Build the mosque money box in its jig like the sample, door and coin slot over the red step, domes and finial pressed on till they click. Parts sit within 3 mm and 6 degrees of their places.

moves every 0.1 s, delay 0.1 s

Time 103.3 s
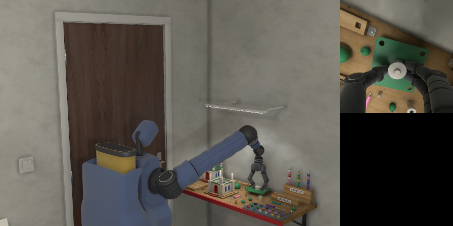C508 R653740981500600500589500454036t500470676i515529678m485529678e613625880

R488475501500512500500
R482467503499518500500
R477459504499524499500
R474456505499527499500
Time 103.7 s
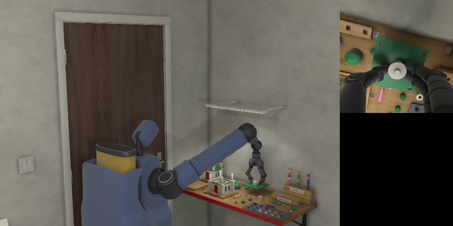C508 R648729982500600500577500437036t500470676i515529678m485529678e612621879

R474457503499527500500e489484502
R474462503499526501500e484478504
R471468503499527500500e485480504
R467474503499528500500e485480503
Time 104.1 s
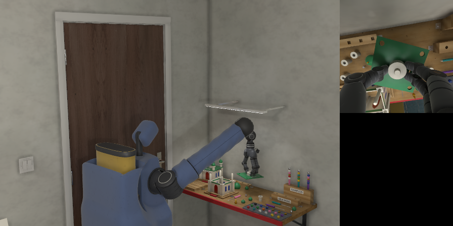C508 R637712983500600499547499412036t500470676i515529678m485529678e607613878

R462484503499529500500e490487501
R459490504499529500500e491490502
R455495506499529501500e492493503
R452497507500530501500e495496504
